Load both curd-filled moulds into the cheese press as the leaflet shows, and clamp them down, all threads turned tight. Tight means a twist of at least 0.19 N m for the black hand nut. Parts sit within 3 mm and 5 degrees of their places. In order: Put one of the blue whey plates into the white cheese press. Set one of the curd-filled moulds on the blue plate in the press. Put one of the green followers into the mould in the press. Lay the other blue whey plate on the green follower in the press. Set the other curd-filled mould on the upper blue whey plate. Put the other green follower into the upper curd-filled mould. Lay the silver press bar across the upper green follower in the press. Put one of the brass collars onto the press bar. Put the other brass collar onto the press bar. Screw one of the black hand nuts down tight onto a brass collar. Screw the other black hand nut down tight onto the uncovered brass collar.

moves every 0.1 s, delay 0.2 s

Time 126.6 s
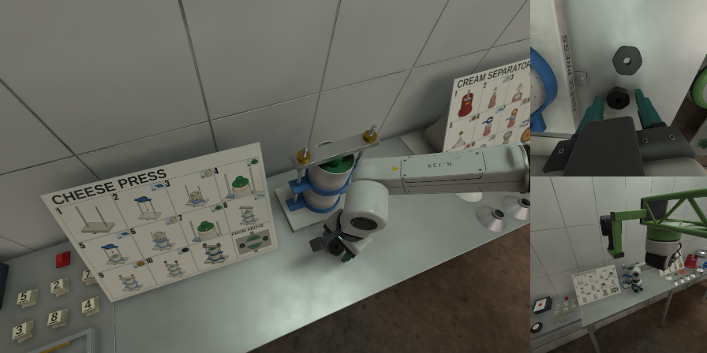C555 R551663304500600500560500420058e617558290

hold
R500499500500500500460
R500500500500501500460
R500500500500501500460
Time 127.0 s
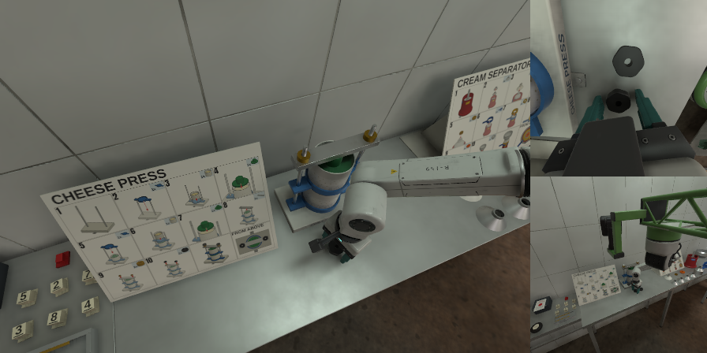C555 R551664304500600500560500420058e617558290

R500500500500500500460
R500499500500500500460
R500499500500500500490
R500500500500500500490
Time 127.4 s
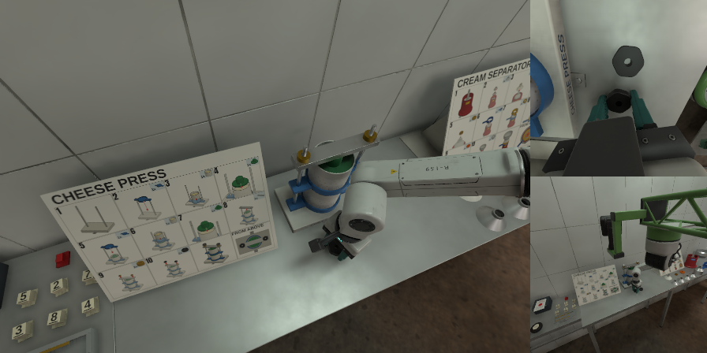C555 R551664304500600500560500420041e617558290

R500500500500500500490
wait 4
R500489500500498500500
R499477500500496500500
R496465501500489500500
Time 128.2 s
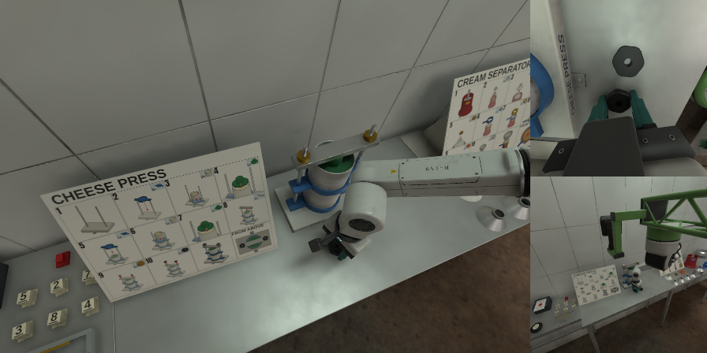C555 R551663304500600500561500420041e618557290

R492458501500481500500
R489452501500473500500e496461515
R487449502500469500500
R487448502500467500500
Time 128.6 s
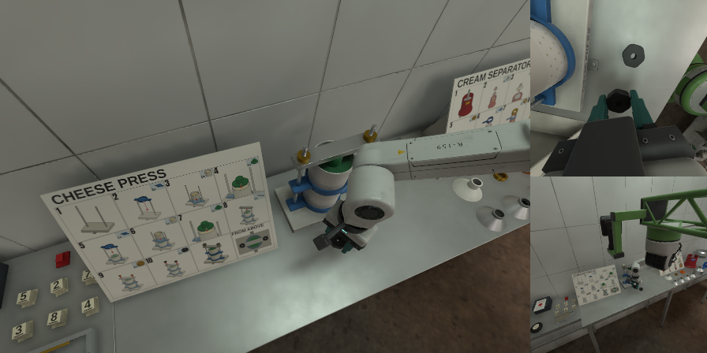C555 R548646304500600500579500438041e618543295

R487448502500466499500
R487448502500466499500
R486449502499467500500e491460505
R486449505499467500500e492462502
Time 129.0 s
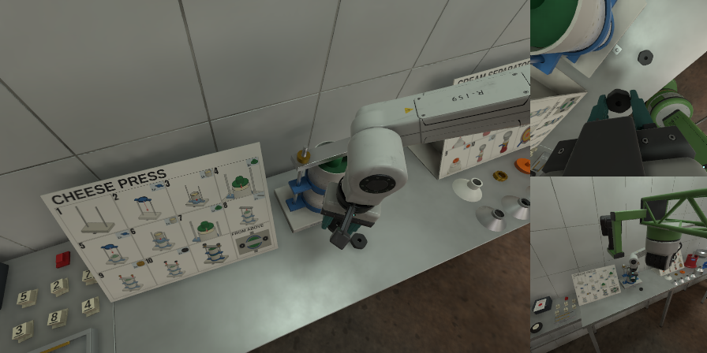C555 R542624305501600501598500482041e613524301

R485450508500467500500e491465501
R483452514500467500500e490470501
R480457521500467500500
R478464530500470500500
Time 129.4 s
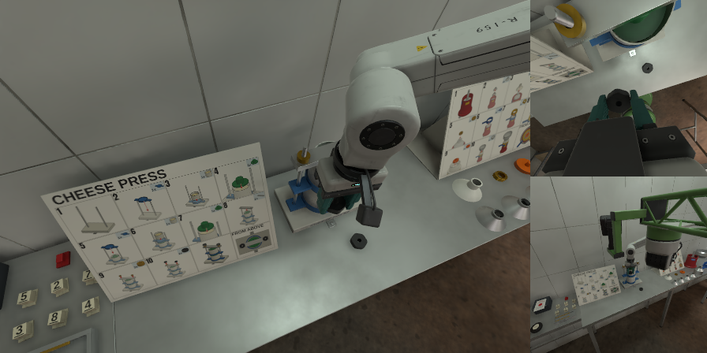C555 R536603309500600500595500530041e610509301

R476472537500474500500
R476483543500478500500
R478491545500483500500
R482498540501489499500
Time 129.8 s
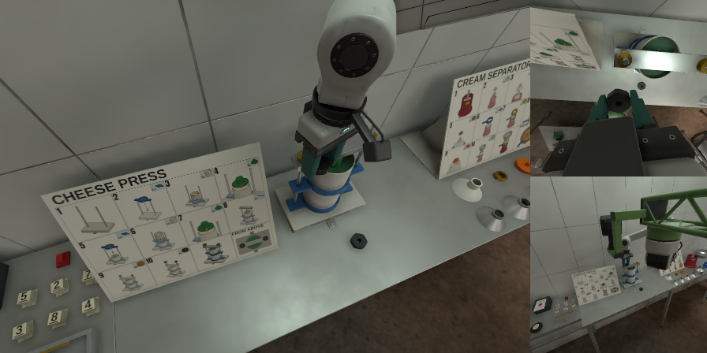C555 R526591324500600500577500564041e602506305

R486501531501493500500
R491502521501496500500
R495501513501498500500
R498500506
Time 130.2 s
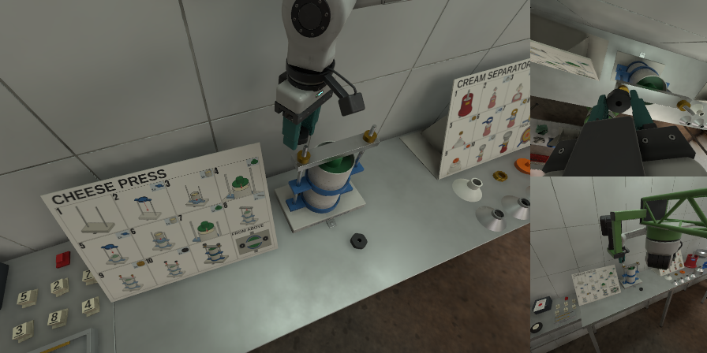C555 R520591337500600500568500573041e594509310

R499500502
R500500500500500500500
hold
hold
hold
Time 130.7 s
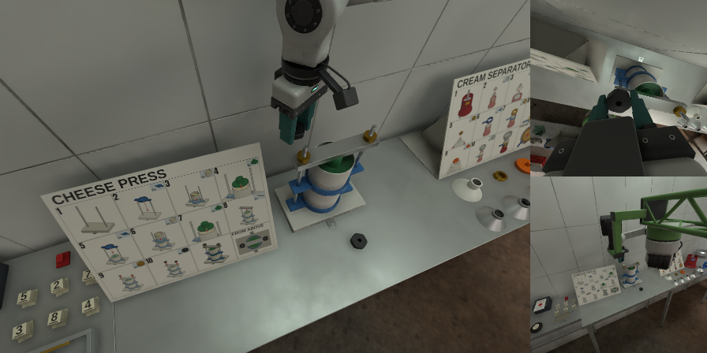C555 R519591339501600500568499573041e593510310

hold
R507501495500498500500
R513502490500496500500
R515503488500495500500
R511504490500496500500
R507506494500497500500
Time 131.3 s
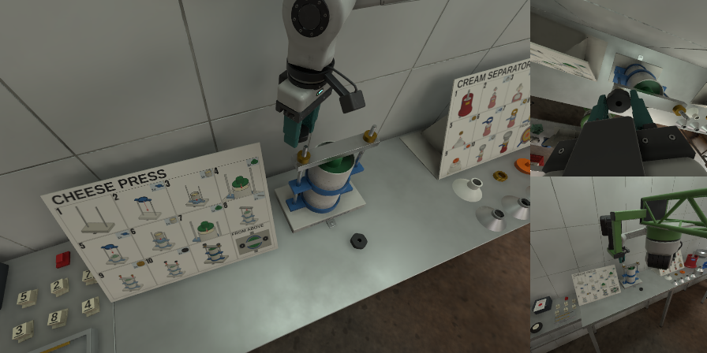C555 R523592336501600501565499576041e598509308

R503507497
R501507499
R500506500
R500504500
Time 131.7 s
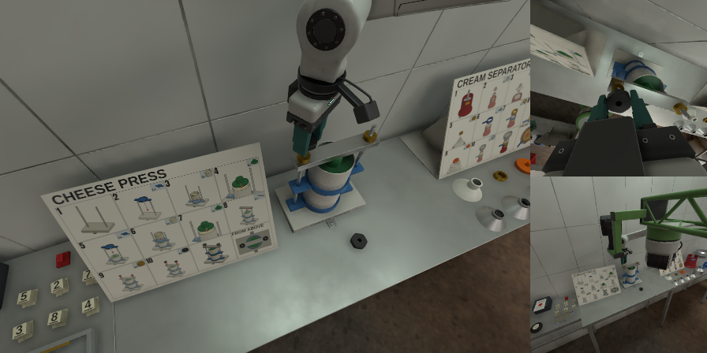C555 R525595334501600501562499578041e599511308

hold
hold
hold
R500503500
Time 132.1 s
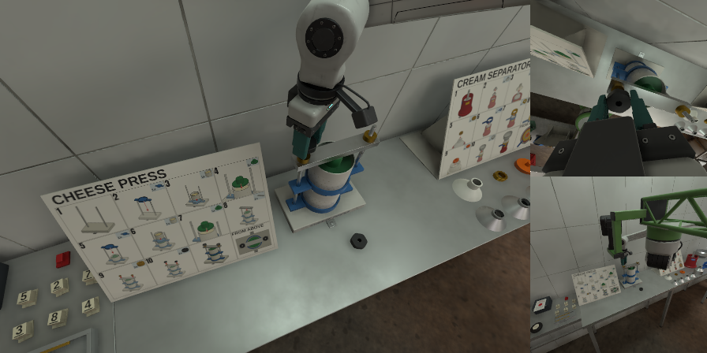C555 R525596334501600501562499578041e599511308

R500507500
R500508500
R500506500
hold
R501502500500504500500
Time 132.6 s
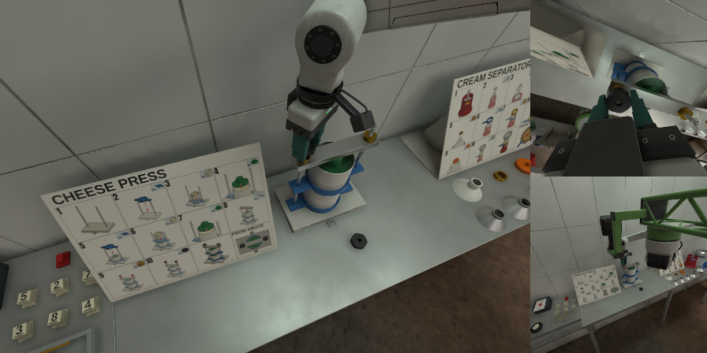C555 R525599334500600501562499578041e599513308

R500500500500525500500
R500501500500548500500
R500501500500559500500
R501501500500561501500
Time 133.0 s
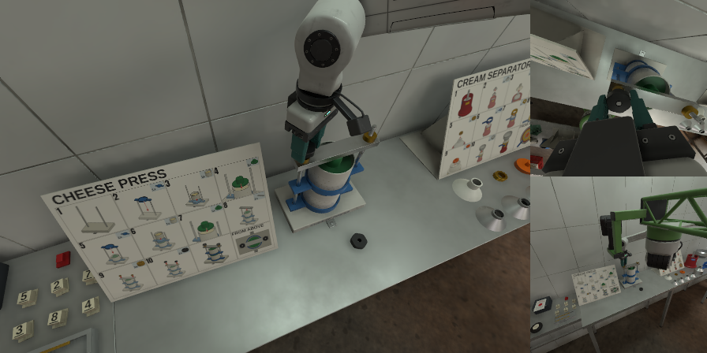C555 R525599334501600500579499561041e598513308

R501501500501562501500
R501501500501562500500
R501501500500562501500e496491500
R501501500500562501500
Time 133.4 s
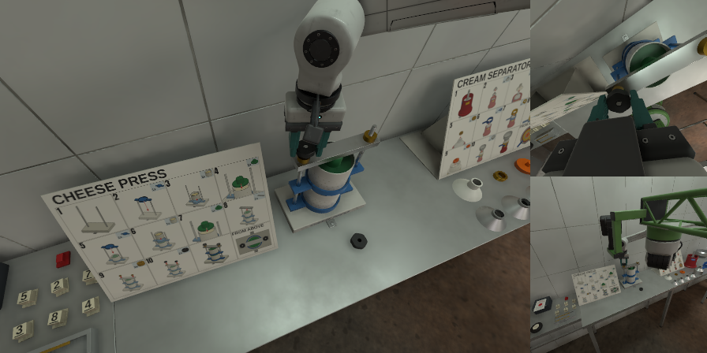C555 R525599334501600500598499478041e597510309

R501501500501562500500
R501501500501562500500
R502501500501563501500
R502501500501563501500
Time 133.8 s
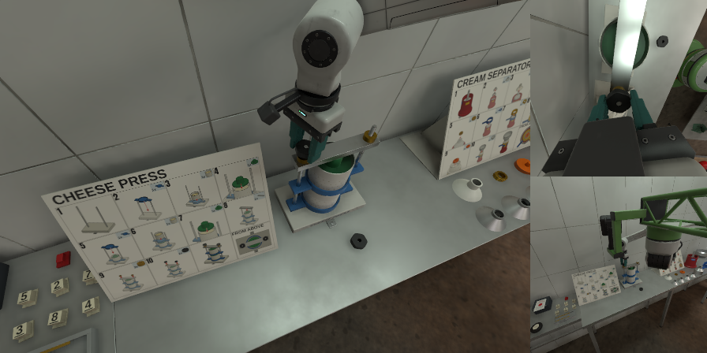C555 R525600334501600500545500411041e595507309

R502501500501562500500
R502501499501562500500
R502501499500562500500
R502501499500562500500
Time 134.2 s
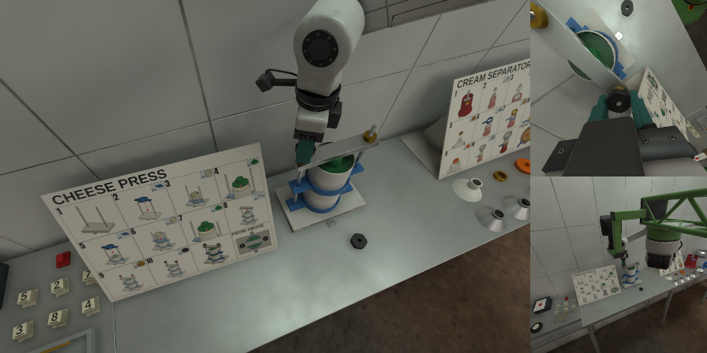C555 R525600334500600500458500409041e594503308

R502501499500562499500e491485499
R502501498500562500500
R501501498500562500500
R501501498500562500500
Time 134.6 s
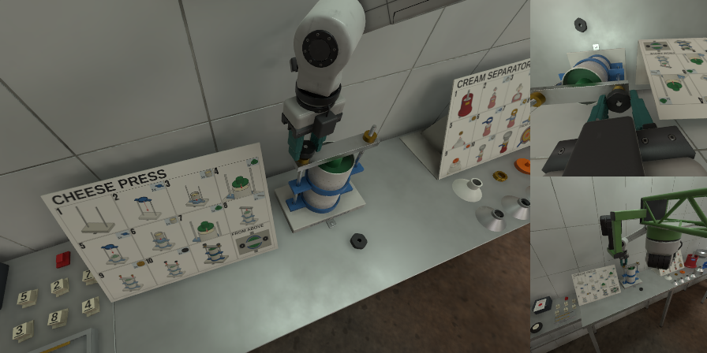C555 R525600334500600501403500476041e591498308

R501501498500562500500
R501501498500561500500
R501501498500559501500
R500501498500558501500e494492499
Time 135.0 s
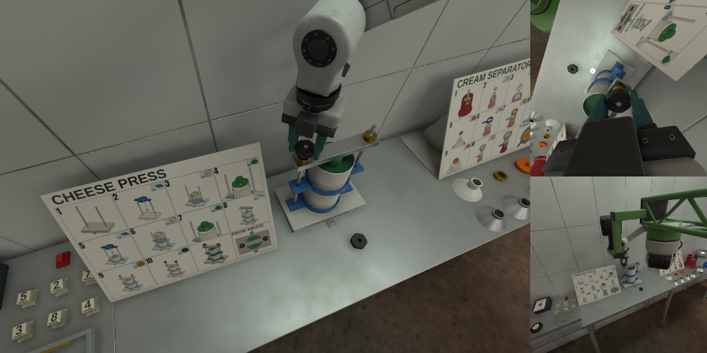C555 R525600334501600501420500560041e587493308

R500501498500559501500e496495499
R500501499500557501510
R500501498500521500508e510513502
R500501499500475500500e529535504
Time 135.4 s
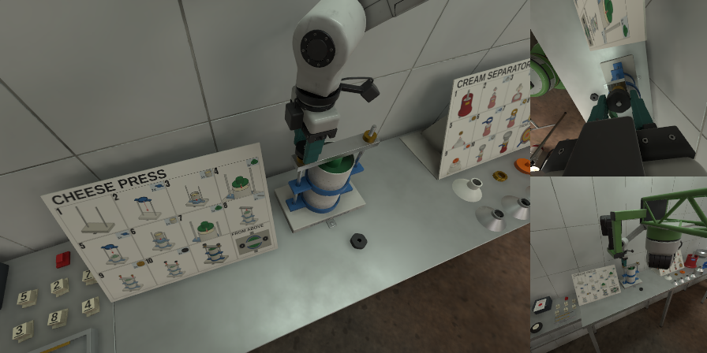C555 R525600334501600500492500600041e584490307

R500501499500447501500e529537503
R500500500500438500500
R499499500500437500500
R500500500500438500500
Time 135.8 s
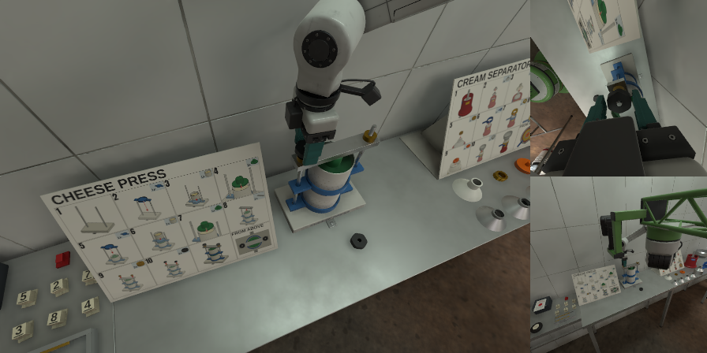C555 R525600334500600500458500591049e593501308

R500500500500439500500
R500500500500439499500
R500499500500438500500
R501500500500438500500
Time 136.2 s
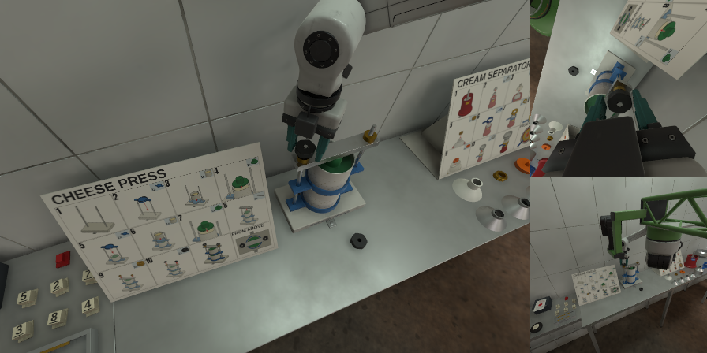C555 R525600334500600500403500524049e595505308

R500500499500438500500
R500500499500438499500
R500499500500438499500
R500499500500439500500
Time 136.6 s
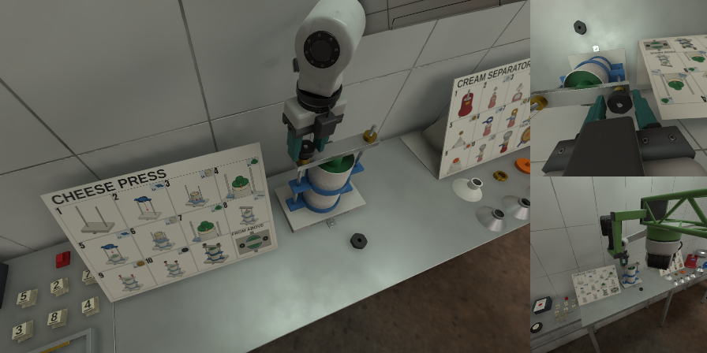C555 R525600334500600500421501439049e597509308

R500500500500439500500
R500500500500438500500
R500500499500438499500
R500500500500438499500
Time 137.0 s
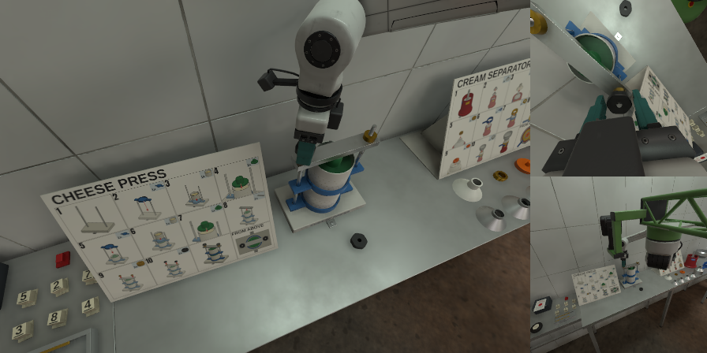C555 R525600334500600501497501400049e598512308

R500500500500438499500
R500499500499439500500
R500499499499439500500
R500500500500438499500
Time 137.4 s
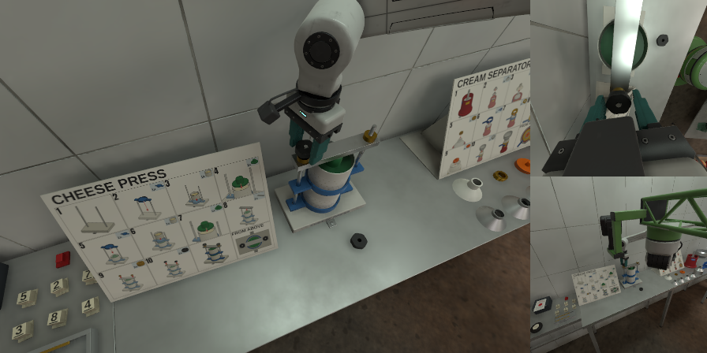C555 R525600334501600501576500435049e599514308

R500500500500438499500
R500500500500438500488
R500500500500438500500
R500500499500440499500
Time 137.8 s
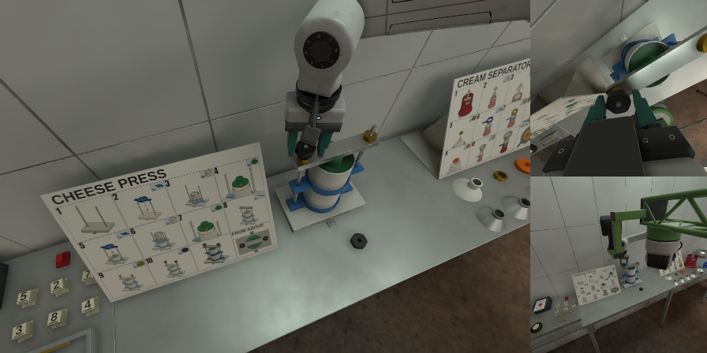C555 R525600334501600500598499519049e600516308

R500499499500459499500
R500499500500482500500
hold
hold
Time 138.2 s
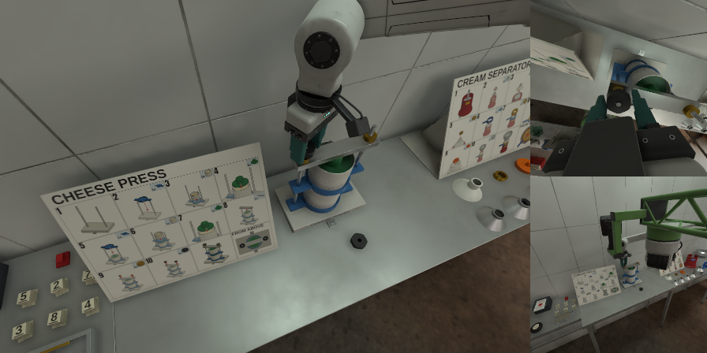C555 R525600334501600500563499577041e600517308

hold
hold
R500500500500525500500
R500500500500550500500
R500500500500561500500
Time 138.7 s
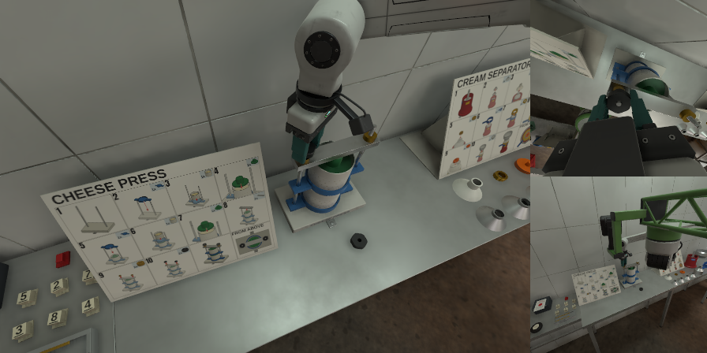C555 R525600334501600500571499570040e600517308

R500500501500561501500
R501500501501562501500
R501500501501562500500
R501500501500562500500
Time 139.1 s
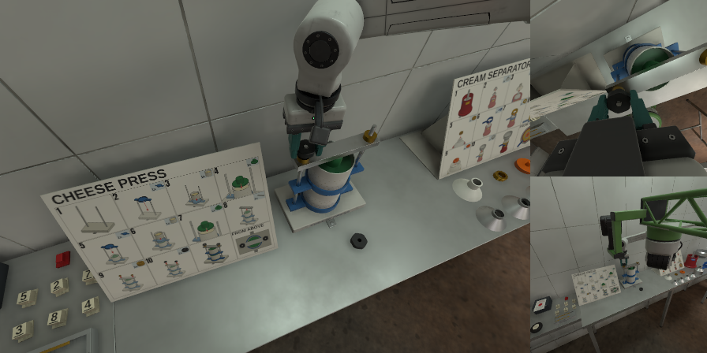C555 R525600334501600500599499489040e599515308

R501500501500562501500
R502500501501562500500
R502500500501562500500
R502500500501562500500
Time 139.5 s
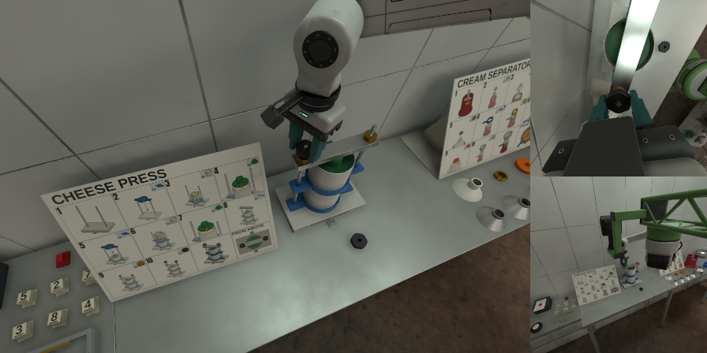C555 R525600334500600500554500416040e598514309

R502500500501562500500
R502500500500562500500
R502500499500562500500
R502500499501562500500
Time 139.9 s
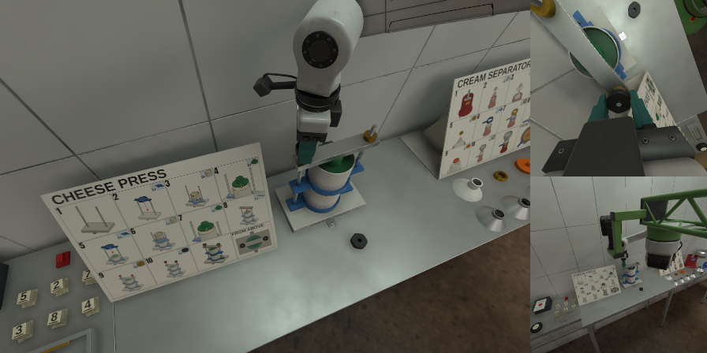C555 R525600334500600500469500405040e598511309

R502500499500562500500
R502500499500562500500
R502500498500562500500
R501500498500562500500
